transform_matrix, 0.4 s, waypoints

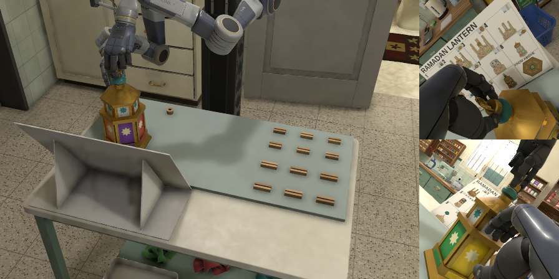R 490 -139 983, 56 41 -72, 58 42 69, 50, tips 14 15 124, 21 79 125, 4 79 125, -12 80 122, -27 82 109. L 583 -82 1113, 0 1 -100, -99 -10 0, 14, tips 14 -33 123, 24 -64 125, 6 -60 123, -9 -40 62, -21 -40 56. Base. Camera 1598 582 1813, -73 -27 -63, -35 94 1
right matrix: -0.587 0.583 0.562 0.490 0.810 0.422 0.408 -0.139 0.000 0.695 -0.719 0.983; gripper: 0.050; thumb: 0.014 0.015 0.124; index: 0.021 0.079 0.125; middle: 0.004 0.079 0.125; ring: -0.012 0.080 0.122; little: -0.027 0.082 0.109
left matrix: 0.104 -0.995 0.000 0.583 -0.995 -0.104 0.011 -0.082 -0.011 -0.002 -1.000 1.113; gripper: 0.014; thumb: 0.014 -0.033 0.123; index: 0.024 -0.064 0.125; middle: 0.006 -0.060 0.123; ring: -0.009 -0.040 0.062; little: -0.021 -0.040 0.056
base: 0.000 0.000 0.000

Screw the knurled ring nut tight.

right matrix: -0.579 0.586 0.566 0.491 0.815 0.417 0.402 -0.139 0.000 0.695 -0.719 0.983; thumb: 0.015 0.014 0.124
left matrix: -0.707 -0.707 0.001 0.584 -0.707 0.707 0.008 -0.083 -0.006 0.005 -1.000 1.114; gripper: 0.000; thumb: 0.017 -0.048 0.118; index: 0.022 -0.053 0.122; middle: 0.006 -0.056 0.122; ring: -0.009 -0.040 0.059; little: -0.021 -0.041 0.052
base: 0.001 0.000 -0.001
